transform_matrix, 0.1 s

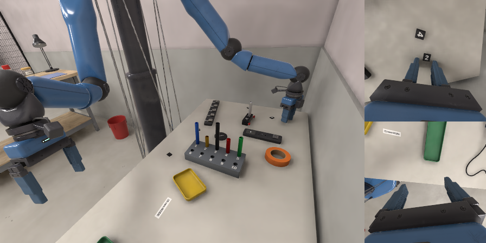R 490 -400 190, 24 2 -97, 73 -66 17, 94. L 490 534 18, 0 0 -100, 0 100 0, 32. Base. Camera 874 -249 486, -77 38 -52, 49 87 -9
right matrix: 0.634 0.734 0.244 0.490 0.754 -0.657 0.019 -0.400 0.175 0.172 -0.969 0.190; gripper: 0.094
left matrix: -1.000 -0.003 0.002 0.490 -0.003 1.000 0.001 0.534 -0.002 0.001 -1.000 0.018; gripper: 0.032
base: 0.000 0.000 0.000

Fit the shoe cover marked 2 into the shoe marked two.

right matrix: 0.634 0.734 0.245 0.490 0.754 -0.657 0.019 -0.401 0.175 0.172 -0.969 0.190
left matrix: -1.000 -0.003 0.003 0.490 -0.003 1.000 0.002 0.534 -0.003 0.002 -1.000 0.014
